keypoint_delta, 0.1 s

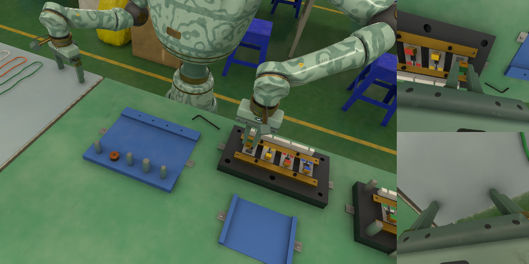R -411 630 851, 0 100 0, -80 0 60, 110. L 206 556 504, 0 100 0, -94 0 35, 17. Base. Camera 644, 8 73 68, 99 -11 0

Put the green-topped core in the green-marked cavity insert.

R500500500 L508507498515501495484501506 B500500500
